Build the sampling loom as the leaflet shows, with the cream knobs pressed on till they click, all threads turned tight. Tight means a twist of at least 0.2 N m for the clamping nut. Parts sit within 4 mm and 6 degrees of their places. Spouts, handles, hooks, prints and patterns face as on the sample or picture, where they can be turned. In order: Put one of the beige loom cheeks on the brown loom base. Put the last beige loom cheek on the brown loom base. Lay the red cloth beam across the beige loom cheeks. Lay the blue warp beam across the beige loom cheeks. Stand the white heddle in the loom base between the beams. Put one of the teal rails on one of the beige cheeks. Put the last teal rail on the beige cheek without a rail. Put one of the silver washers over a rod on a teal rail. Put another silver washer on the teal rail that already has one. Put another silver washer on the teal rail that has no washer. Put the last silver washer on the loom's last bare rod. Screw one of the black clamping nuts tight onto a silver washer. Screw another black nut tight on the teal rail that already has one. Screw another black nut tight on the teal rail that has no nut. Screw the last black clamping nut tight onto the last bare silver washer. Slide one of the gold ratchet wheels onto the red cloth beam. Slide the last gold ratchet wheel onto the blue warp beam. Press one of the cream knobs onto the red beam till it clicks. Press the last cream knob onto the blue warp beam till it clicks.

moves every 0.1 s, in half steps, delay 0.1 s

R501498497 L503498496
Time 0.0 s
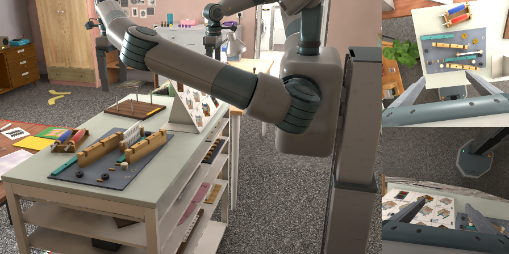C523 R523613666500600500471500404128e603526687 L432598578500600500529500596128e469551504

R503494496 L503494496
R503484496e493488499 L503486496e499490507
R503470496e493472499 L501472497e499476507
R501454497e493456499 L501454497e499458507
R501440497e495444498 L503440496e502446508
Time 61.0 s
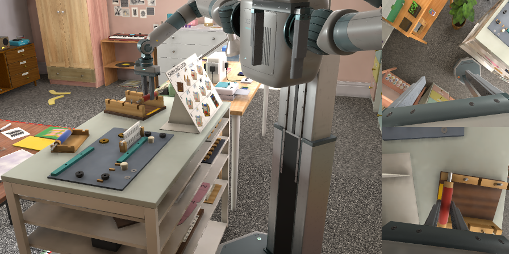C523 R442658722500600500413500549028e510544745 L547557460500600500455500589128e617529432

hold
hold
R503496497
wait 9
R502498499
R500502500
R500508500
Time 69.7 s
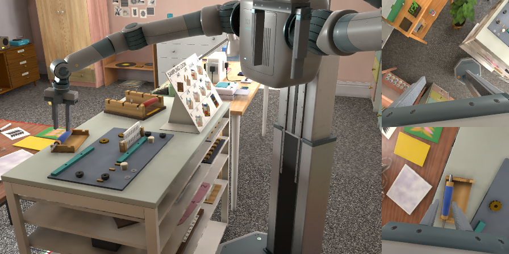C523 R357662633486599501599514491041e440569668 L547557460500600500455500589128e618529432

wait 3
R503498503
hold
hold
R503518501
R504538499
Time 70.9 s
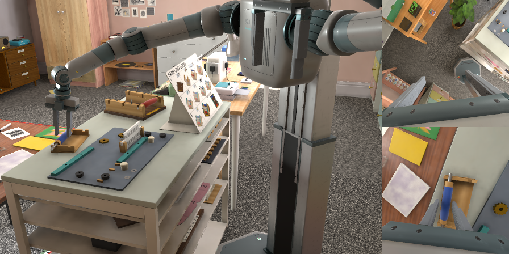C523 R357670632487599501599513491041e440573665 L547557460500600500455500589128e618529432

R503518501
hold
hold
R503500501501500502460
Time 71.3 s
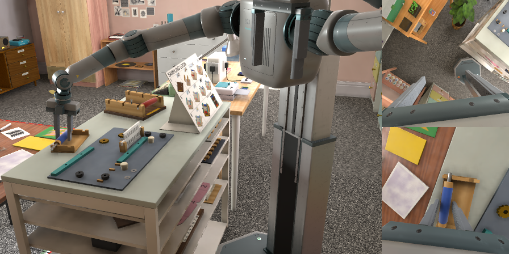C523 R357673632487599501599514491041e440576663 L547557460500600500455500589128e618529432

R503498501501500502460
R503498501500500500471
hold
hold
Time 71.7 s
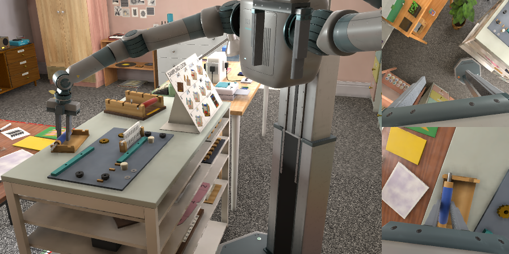C523 R357673632486599501599514491028e440576663 L547557460500600500455500589128e618529432

hold
hold
R503478501500496500500
R503458501500492500500
R504440505501478502500
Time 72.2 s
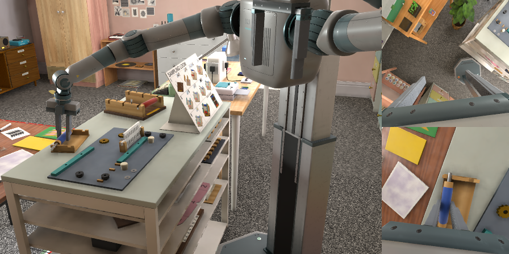C523 R357672632486599501599514492028e440576663 L547557460500600500455500589128e618529432

R508434510502466499500
R512436523502456499500
R516442533504450499500
R521450550504448499500
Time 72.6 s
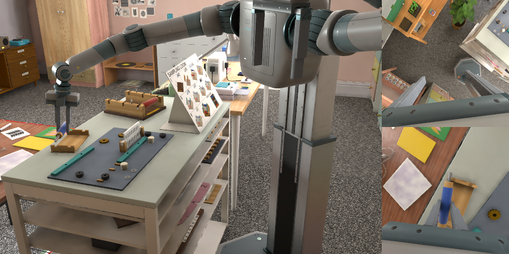C523 R358663634486599500599514509028e441571669 L547557460500600500455500589128e618529432

R525456561504448499500
R533464576504448499500
R536470587503450497500
R539474594504450499500
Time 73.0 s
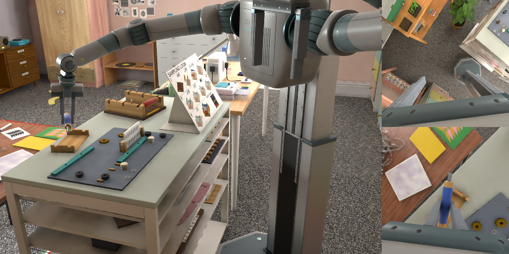C523 R362657643487599499593513536028e443566680 L547557460500600500455500589128e618529432

R540478596501448497500
R539482594502448499500
R539484594504446499500
R538484593504448499500e534482562
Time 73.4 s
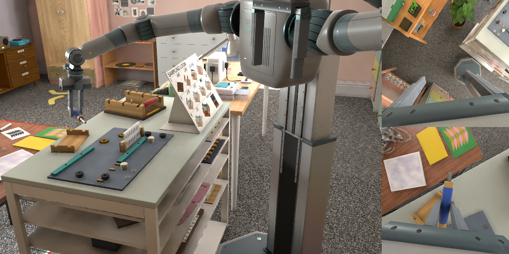C523 R367654658488599497580511559028e449563693 L547557460500600500455500589128e618529432

R538484593504446499500
R538484593504446499500
R538484593504446499500
R539484594504448499500
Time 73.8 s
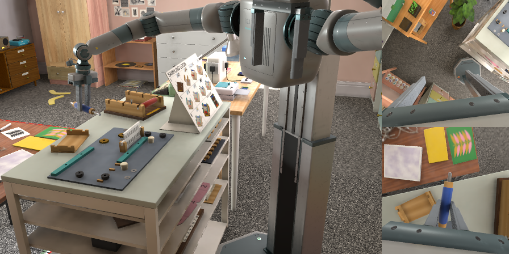C523 R372653672490599496560510580028e455561704 L547557460500600500455500589128e618529432

R538484593504448499500
R538484593503448497500
R538484593504446499500
R537484595504446499500
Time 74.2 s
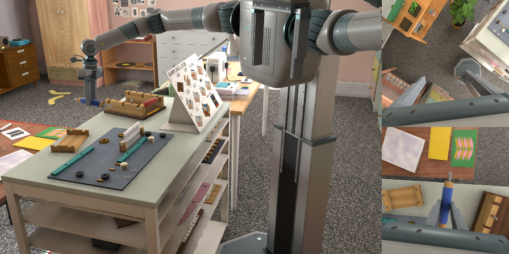C523 R378651686492600495536507593028e461559712 L547557460500600500455500589128e618529432

R539484594504446499500
R539484594504446499500
R539484594504446499500
R538484593504446499500
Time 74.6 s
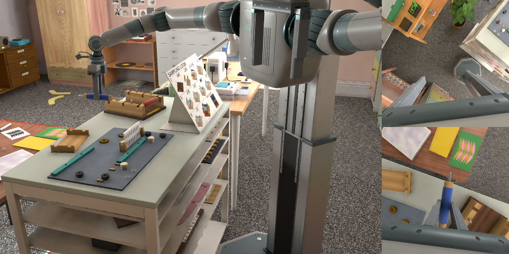C523 R383649700494600495508505600028e467557719 L547557460500600500455500589128e618529432

R538484593504446499500
R539484594504446499500
R538484593504446499500
R539482594504448499500
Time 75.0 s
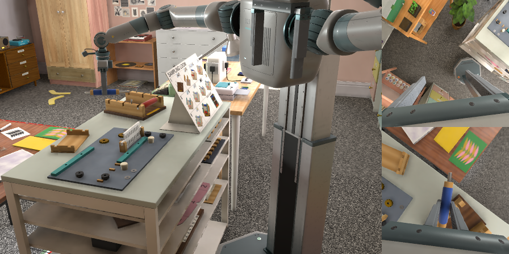C523 R389647715496600495480504598028e472556724 L547557460500600500455500589128e618529432

R539482594504448499500
R539486594504448499500
R538490593504448499500
R536498587504448499500
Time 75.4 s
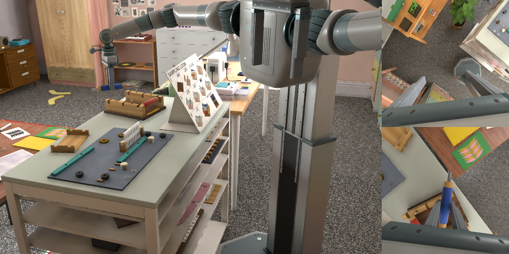C523 R394645729498600496454502589028e477554727 L547557460500600500455500589128e617529432

R532506580504448501500
R527516567504448501500
R523526555506448498500
R519536542506448498500
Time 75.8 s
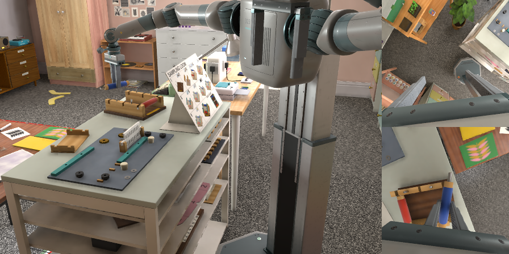C523 R399647741499600498431501573028e480554729 L547557460500600500455500589128e617529432

R514544529504450499500
R510544518504460499500
R507538508502472499500
R503526503503484501500
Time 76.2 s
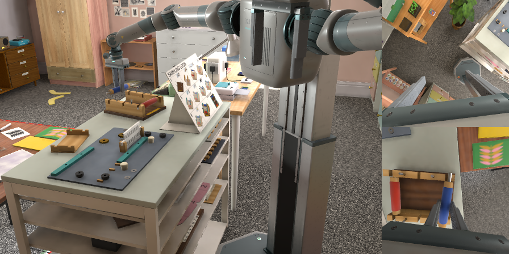C523 R400654746501600500416501554028e479556728 L547557460500600500455500589128e617529432

R504516501
R503508501
hold
hold
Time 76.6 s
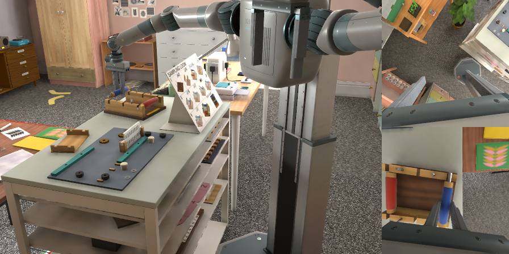C523 R400657746500600501413500549028e478558728 L547557460500600500455500589128e617529432

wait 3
R503494497
hold
hold
R503494497
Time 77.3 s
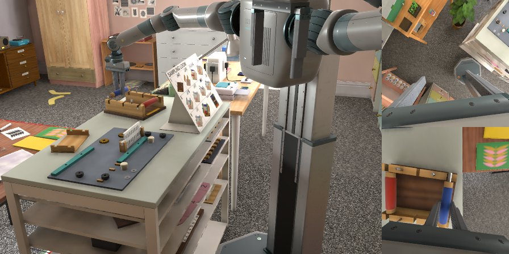C523 R400657746500600501413500549028e478558728 L547557460500600500455500589128e617529432

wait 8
R502498499
R504502499498498501500
R503506497
R504508499
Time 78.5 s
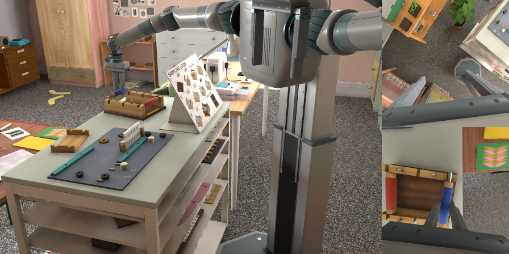C523 R400658746500600500413500549028e478558728 L547557460500600500455500589128e617529432

R504510499
R504510499
R503510497
R501510497
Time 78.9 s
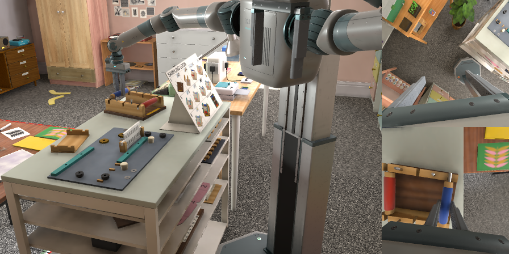C523 R401660746500600500413500549028e477559727 L547557460500600500455500589128e617529432

R502510499
R502510499
R504510501
R504508499
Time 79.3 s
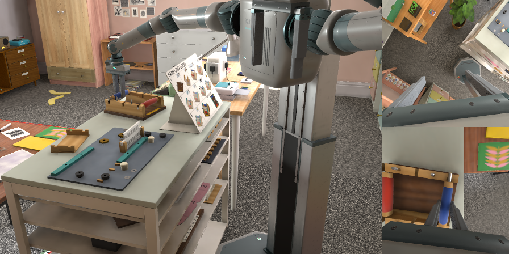C523 R400662745500600500413500549028e476560726 L547557460500600500455500589128e617529432

R504510499
R502510499
R502510499
R502510499e490502491
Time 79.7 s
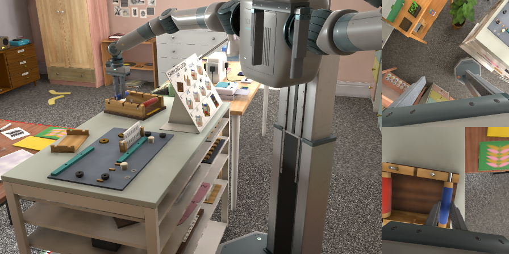C523 R401664745500600500413500549028e476561726 L547557460500600500455500589128e617529432

R504508499
hold
hold
R502496499
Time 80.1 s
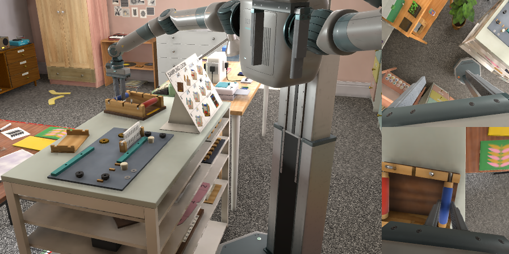C523 R401666745500600500413500549028e475561725 L547557460500600500455500589128e617529432

hold
hold
R502496499500500500513
hold
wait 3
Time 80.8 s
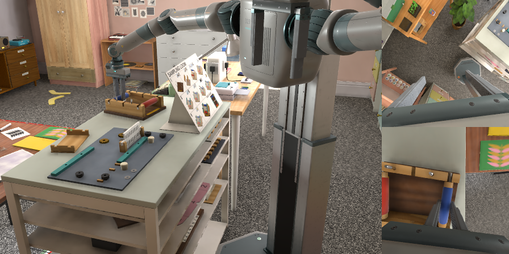C523 R401666745500600500413500549028e475561725 L547557460500600500455500589128e617529432

hold
hold
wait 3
R504476499
R503452497
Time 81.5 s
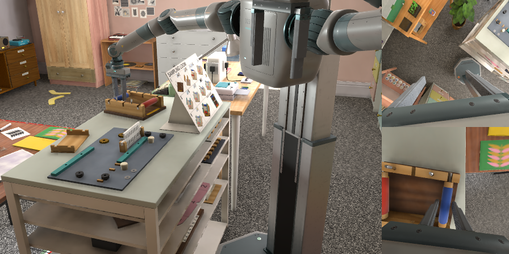C523 R401666745500600500413500549041e475561725 L547557460500600500455500589128e617529432

R506420487500498500500
R511400471500496500500
R521402438
R529420405500494500500
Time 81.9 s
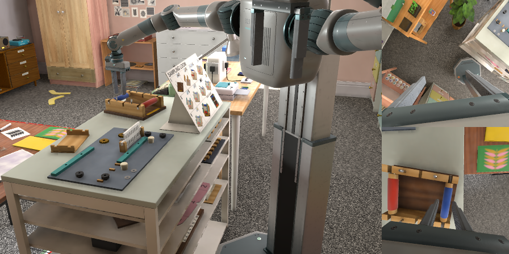C523 R401655743500600500412500548041e478557728 L547557460500600500455500589128e617529432

R536446377500494500500
R541466361500494500500
R543478354500494500500
R544486351498494501482
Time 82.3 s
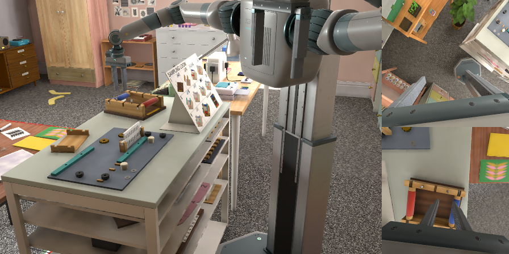C523 R406647726500600501411499545041e486551734 L547557460500600500455500589128e617529432

R544488351498494501500
R544490353497494499500
R544490353497494499500
R544490351497494499500
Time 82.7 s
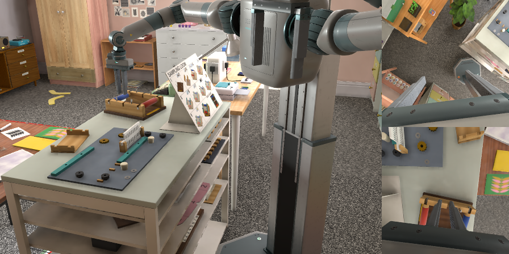C523 R412645703499600500409499542023e488550735 L547557460500600500455500589128e617529432

R544490351500494500500
R544490351500494500500
R544490353500494500500
R544490353497494499500e445514462
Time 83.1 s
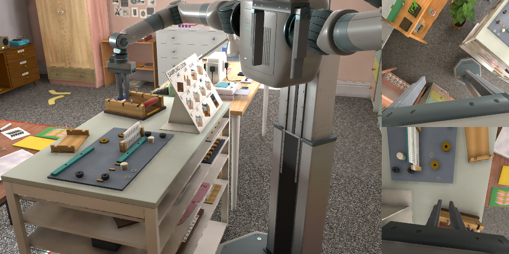C523 R418644681499600501408499539023e484552732 L547557460500600500455500589128e617529432

R544490353497494499500e440512455
R543490354497494499500
R543490354500494500500
R543490354500494500500
